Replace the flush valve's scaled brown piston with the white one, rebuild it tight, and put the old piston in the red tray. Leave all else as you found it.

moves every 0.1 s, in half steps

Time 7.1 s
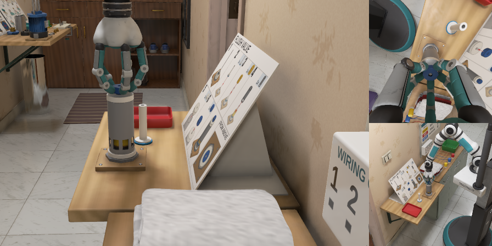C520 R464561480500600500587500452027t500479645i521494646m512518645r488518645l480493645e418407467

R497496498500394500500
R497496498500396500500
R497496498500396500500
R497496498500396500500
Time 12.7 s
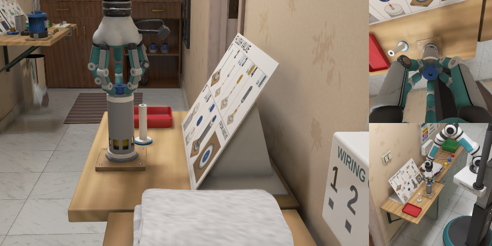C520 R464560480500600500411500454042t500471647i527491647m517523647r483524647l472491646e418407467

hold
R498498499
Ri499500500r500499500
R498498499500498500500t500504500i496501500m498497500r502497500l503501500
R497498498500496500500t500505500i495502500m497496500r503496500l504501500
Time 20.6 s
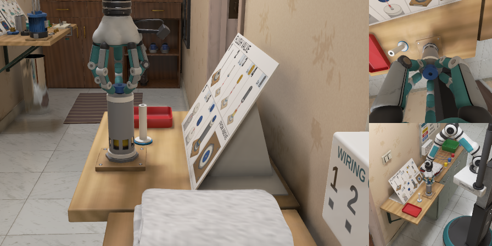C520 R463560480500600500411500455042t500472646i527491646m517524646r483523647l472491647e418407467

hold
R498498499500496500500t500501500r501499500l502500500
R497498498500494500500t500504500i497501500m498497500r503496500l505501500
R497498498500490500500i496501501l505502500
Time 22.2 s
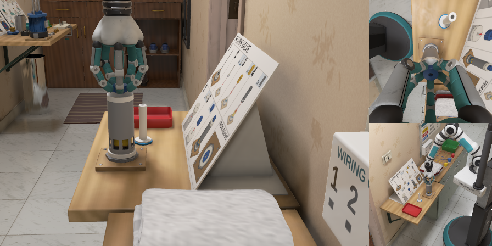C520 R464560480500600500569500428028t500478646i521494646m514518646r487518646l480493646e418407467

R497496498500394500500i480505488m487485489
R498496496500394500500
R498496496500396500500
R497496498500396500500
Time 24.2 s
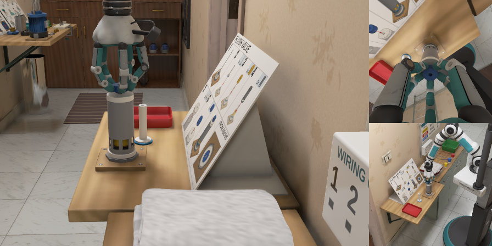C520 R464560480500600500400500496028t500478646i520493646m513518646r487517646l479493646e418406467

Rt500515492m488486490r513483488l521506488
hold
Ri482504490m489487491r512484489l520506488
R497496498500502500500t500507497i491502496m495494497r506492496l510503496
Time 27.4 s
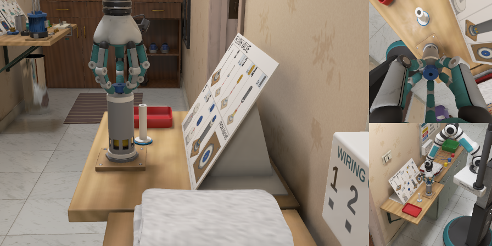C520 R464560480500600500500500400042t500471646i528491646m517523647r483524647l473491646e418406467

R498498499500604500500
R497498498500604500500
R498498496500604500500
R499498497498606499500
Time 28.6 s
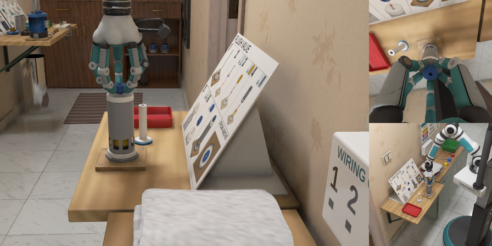C520 R464560480500600500412500453037t500473646i526492646m515521647r485521647l475492646e418406467

R498498499500448500500t500504500i496501500m497496500r503496500l504502500
R497498498500414500500t500504500i496501500l504502500
R498498499500398500500t500504500i496501500m500499499r501499499
R498498499500396500500t500504498i493502497m496493496r506493496l507502497
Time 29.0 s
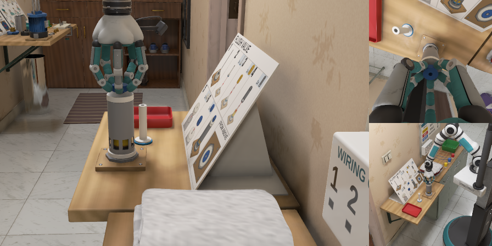C520 R464559480500600500459500409031t500477647i523493647m513519647r486519647l478493647e418406467

R497498498500396500500t500510495i485504492m490485491r511486491l514505492
R498498496500394500500t500512493i480505489m488482489r513482488l518506489
R498496499500394500500t500513493i480505488m488482488l518507489
R498496499500396500500i480505488
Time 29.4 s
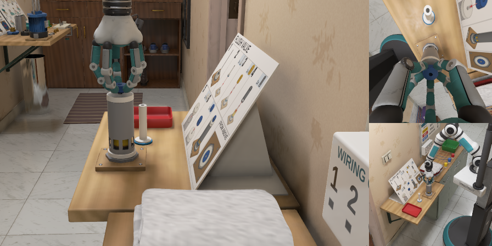C520 R464560479500600500527500404027t500478646i522494646m512517646r487517646l480492646e418406467

R498496499500396500500t500513493i479505488m488482488r513483488l519508489
R497496498502394501500l519508488
R497496498502394501500
R497496498500396500500
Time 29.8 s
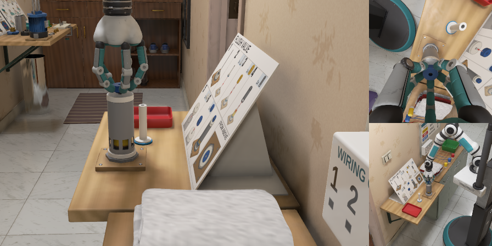C520 R464560479500600500592500461027t500478646i522494646m512517646r488517646l480493646e418406467

R496496500500396500500
R496496500500396500500
R497496498500396500500
R497496498500394500500
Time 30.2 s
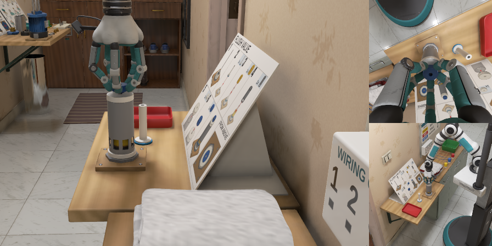C520 R464560480500600500593500538027t500478646i522494646m512518646r488517646l480493646e418406467

R497496498500394500500
R497496498500396500500
R497496498499396502500i479504488
R497496498499396502500
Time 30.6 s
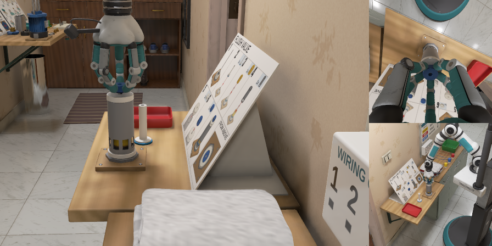C520 R464560480500600500538500593027t500478646i522494646m512517646r488517646l480493646e418406467

R495496497500396500500
R495496497500394500500
R495496497500394500500
R497496498500396500500i479503488r512482488l519509488
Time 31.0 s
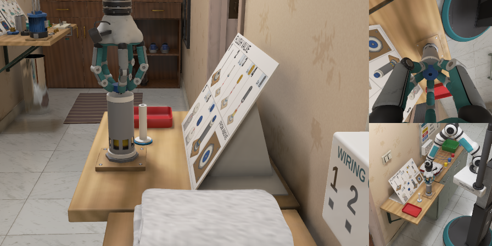C520 R464560480500600500460500592027t500478646i521494646m512517646r488517646l480493646e418406467

R498496496500396500500
R498496496500394500500
R498496496500396500500
R498496496500396500500
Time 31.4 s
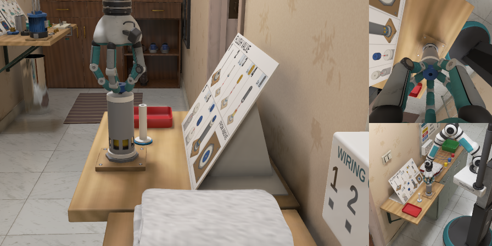C520 R463559480500600500407500537027t500478646i521494646m512517646r487517646l479493646e418406467

R498496496500396500500
R498496496500422500500
R499496497501464498500
hold
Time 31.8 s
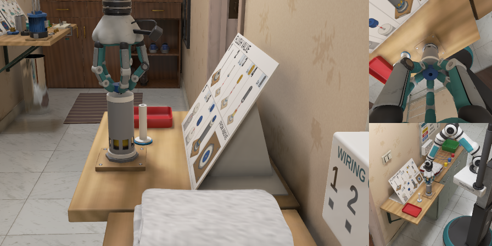C520 R463559480500600500400500492027t500478646i521493646m512517646r487517646l479493646e418406467

hold
Ri480503489m489484490r512483489l518509489
R499496497500504500500t500506497i490502495m495492496r506492495l509504495
R499496497500506500500t500499500i499500500m500499500r500499500l501500500
R499496497498510499500i501500500m500501500r499500500l499500500
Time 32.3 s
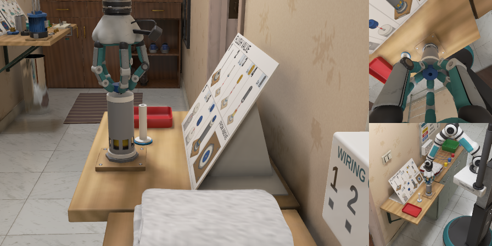C520 R463559480500600500400500493029t500477646i522493646m513518646r487518647l478493646e418406467

R499496497498520499500r499500500
R498498499500554500500t500500499i501500499m500501499r500500499l500500499
R498498499500586500500t500499499i501500499m501501499r500501499l500499499
R498498499500600500500t500496500i503499500m502503499r498502499l497498499
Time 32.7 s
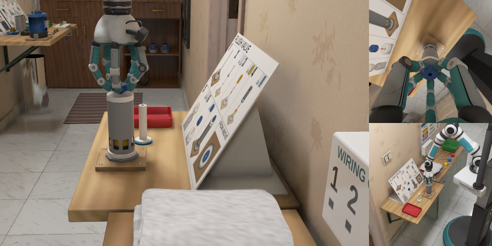C520 R463559479500600500408500540033t500475645i523493645m514519646r486520646l476492646e418406467

R498498499501602498500t500496500r498502499
R497498498501604498500t500498500r498502500
R497498498500604500500i502499501m502502501r498503501l498500501
R498498499500602500500t500500501m502502501
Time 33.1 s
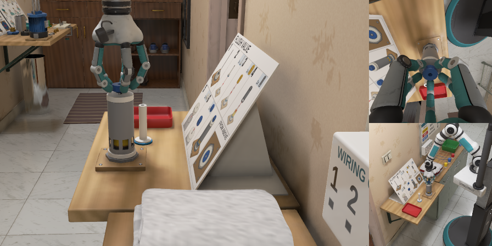C520 R463559479500600500464500593039t500472646i526492646m516522646r484522646l473491646e418406467

R498498499500602500500
R497498498500602500500t500499501
R497498498500602500500
R498498499500604500500i501500500
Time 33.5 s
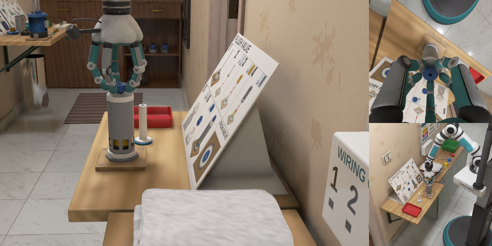C520 R463559479500600500530500595041t500471647i527491647m517523646r483523647l473491646e418406467

R498498499500604500500
R498498499500602500500
R498498499500602500500
R499498497500602500500
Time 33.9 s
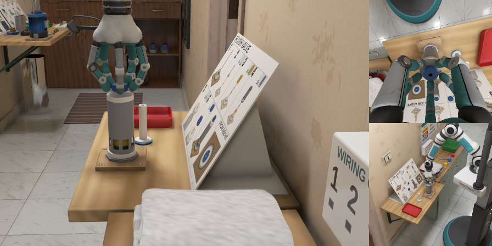C520 R463559480500600499593500538041t500471647i527491647m517523646r483523647l473491646e418406467

R499498497501602498500
R497498498501604498500
R497498498500604500500
R498498499500602500500
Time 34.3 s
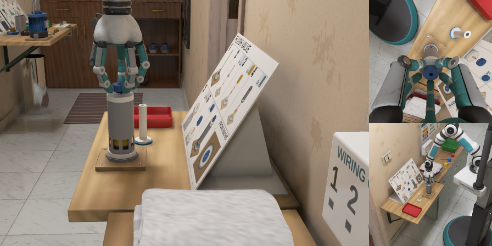C520 R463559479500600500592500461041t500471647i527491647m517523646r483523647l473491646e418406467

R498498499500602500500
R498498499501602498500
R498498499501596498500
R497498498500560500500
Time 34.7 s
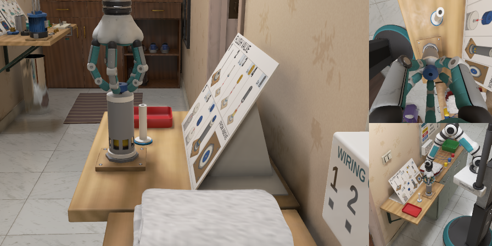C520 R464559480500600500544500410041t500471647i527491647m517523646r483523647l473491646e418406467

hold
hold
hold
R498498499500498500500t500504500i496501500m498498500r502497500l503501500
R498498499500494500500t500505500i495501500m497496500r503496500l504501500
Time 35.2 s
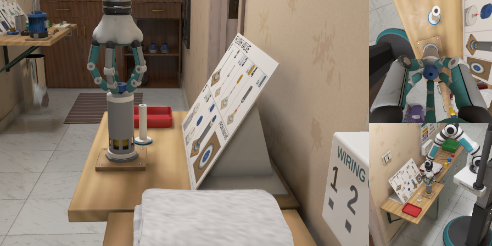C520 R463559479500600500541500409041t500471647i527491647m517523646r483523647l473491646e418406467

R498498499501490498500t500505500i495501500r503496500l504501500
R498498499501480498500t500505500i495502500m497496500r503495500l504501500
R497498498500448500500t500504500m498496500r503497500l504501500
R497498498500416500500t500504498i494502497m497495498r504495497l505502498
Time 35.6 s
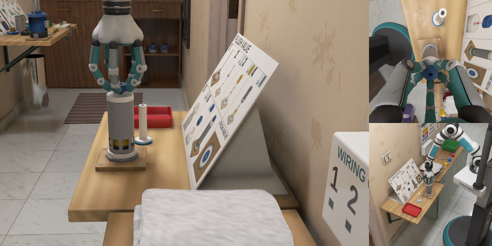C520 R464559480500600500560500420031t500477647i523493647m514519647r486519648l477492647e418406467

R497498498500400500500t500508495i488503493m494490494r508491493l510504494
R498498496500398500500t500510494i485504491m492487491r510488491l513505492
R497496498500398500500i485504492m492487492l513505493
R497496498500396500500t500513493i481506489m489484489r512484489l517506490
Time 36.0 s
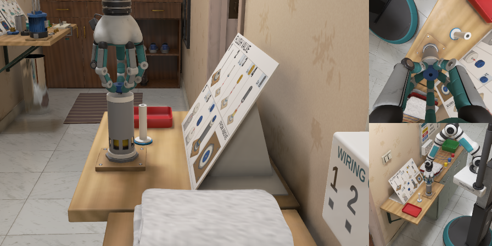C520 R464560479500600500597500474028t500478646i521493646m513518646r487518646l479493645e418406467

R498496499500396500500t500514492i479506488m488483488r512483488l518507489
R498496499500398500500
R497496498500398500500r513483488
R497496498500396500500
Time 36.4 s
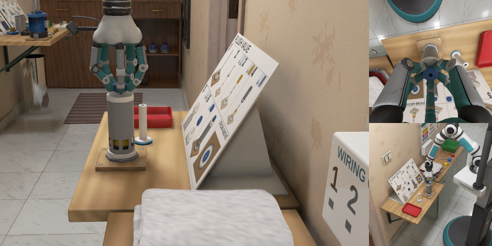C520 R464560479500600500582500558027t500479645i521493646m512518646r487518646l479493645e418406467

R497496498500396500500
R497496498500398500500
R497496498500398500500
R497496498498396499500
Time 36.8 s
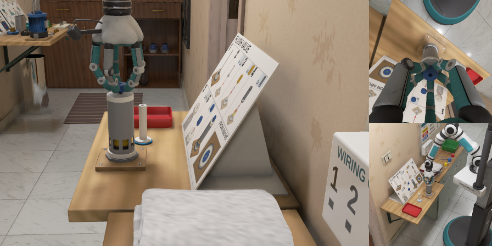C520 R464560479500600500527500596027t500479645i521493646m512518646r487518646l479493645e418406467

R497496498498396499500m490482488
R497496498500398500500
R497496498500398500500
R497496498500398500500
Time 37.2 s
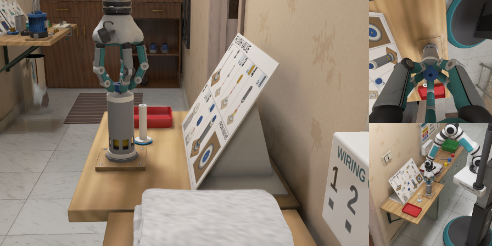C520 R464559479500600500443500582027t500479645i521493646m513518645r487518646l479493645e418406467

R497496498500396500500
R497494498500396500500
R497494498500398500500
R498494499500406500500
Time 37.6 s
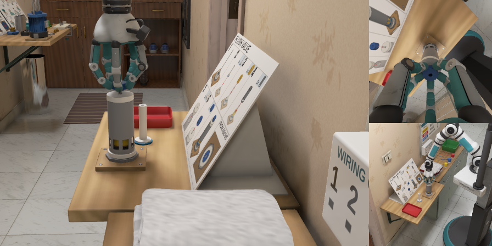C520 R464559479500600500404500528027t500479645i521493646m513518645r487518646l479493645e417406467

R498496499500440500500
hold
hold
Rt500514493i480508488m489483489r512483488
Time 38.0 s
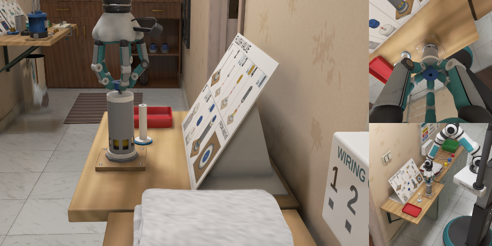C520 R464558480500600500400500492027t500479645i521493646m513518645r488518646l479493645e417406467

R497494498
R497480498500502500500
R499468495500506500500
R508468479500510500500
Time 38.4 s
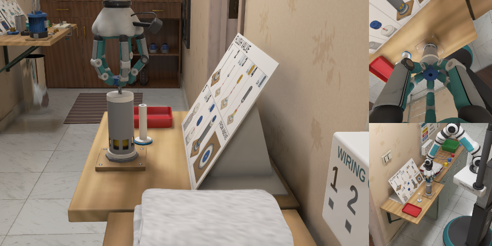C520 R464555479500600500400500494027t500479646i521493646m513518645r487517646l479493645e415403466

R518476457500514500500
R533494433500514500500
R541514415500514500500
R544536410500516500500
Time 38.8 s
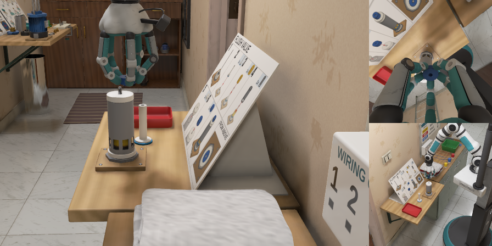C520 R470554466500600500400500505027t500479646i521493646m513518645r487517646l479493645e417404459

R540550414500518500500
R534566427498516499500
R528578438499514497500
R524588449499512497500
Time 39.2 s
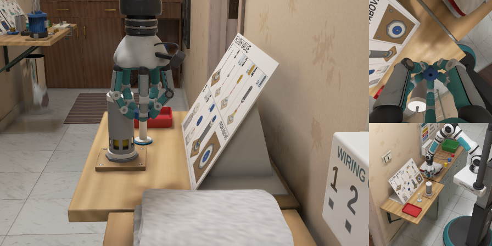C520 R479568450499600500401499517027t500479646i521493646m513518645r487517646l479493645e429417450

R517594459498512499500
R512600472498512499500
R507600481499514497500
R503584488501514498500i480508488r511482489
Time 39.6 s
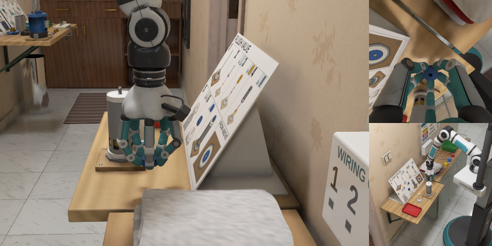C520 R482590443499600500404499526027t500479646i521493646m513518645r487517646l479493645e439435445

R500566496501514498500
R498544499498510499500
R497526498498508499500
R498510499
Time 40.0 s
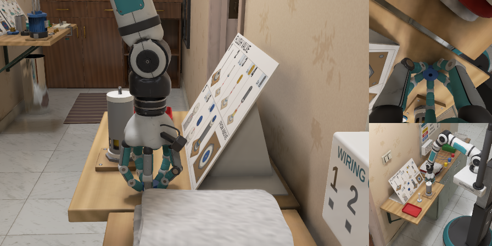C520 R482601442499600500406500534027t500479646i521493646m512518645r487517646l479493645e442445445

hold
hold
hold
R498498499500502500500t500507497i490504495m495491495r506491495l509504496
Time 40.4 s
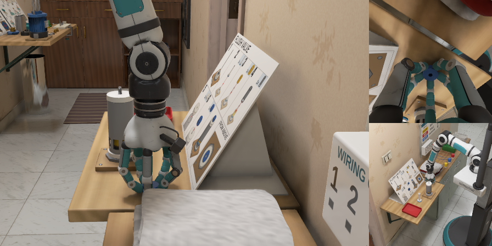C520 R483601442500600500406500535027t500479646i521493646m512518645r487517646l479493645e442445445

R498498499500504500500t500499500i499500500m500499500r500499500l501500500
R498498499501504498500i501500500m500501500r500501500l499500500
R498498499501504498500
R498498499500506500500t500500499i500500499m500500499r500500499l500500499
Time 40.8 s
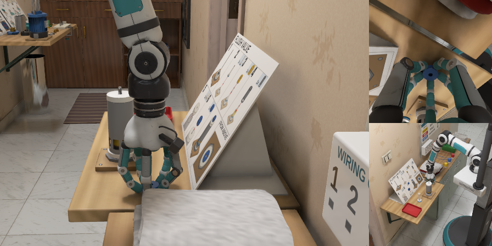C520 R483601442500600500408500538031t500477646i523493646m513520646r486519646l477492646e442445445

R498498499500506500500t500499499i501500499m501500499r499500499l499500499
R498498499500506500500t500495500i505498500m503504500r497504500l495499500
R497494498t500490500i510497500m506508500r494509500l490497500
R497478498500502500500t500488501i512496501m508510501r493510501l488496501
